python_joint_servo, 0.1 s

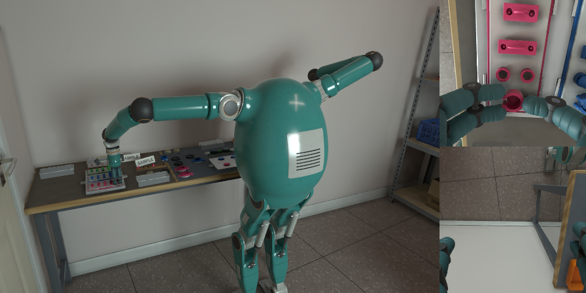R joints 72 127 -71 137 105 -69 -62, 251 -422 221, 0 -1 -100, 0 100 -1, 126, tips 0 -75 146, 12 74 147, -12 74 147. L joints 6 95 -30 77 -75 56 -19, 293 662 22, 2 0 -100, 100 -5 2, 15, tips 0 18 129, 12 -16 131, -12 -13 130. Torso joints 471. Base. Camera -1058 795 722, 83 -41 -38, -44 -90 1
right.servo_j([1.255, 2.213, -1.232, 2.395, 1.834, -1.208, -1.075])
right.gripper.move(0.126)
right.move_thumb(0.000, -0.075, 0.146)
right.move_index(0.012, 0.074, 0.147)
right.move_middle(-0.012, 0.074, 0.147)
left.servo_j([0.108, 1.656, -0.532, 1.347, -1.307, 0.972, -0.339])
left.gripper.move(0.015)
left.move_thumb(0.000, 0.018, 0.129)
left.move_index(0.012, -0.016, 0.131)
left.move_middle(-0.012, -0.013, 0.130)
torso.move(0.471)
base.move(0.000, 0.000, 0.000)

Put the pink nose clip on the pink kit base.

left.servo_j([0.109, 1.656, -0.532, 1.345, -1.307, 0.972, -0.340])
left.gripper.move(0.017)
left.move_thumb(0.000, 0.020, 0.129)
left.move_index(0.012, -0.018, 0.131)
left.move_middle(-0.012, -0.015, 0.130)
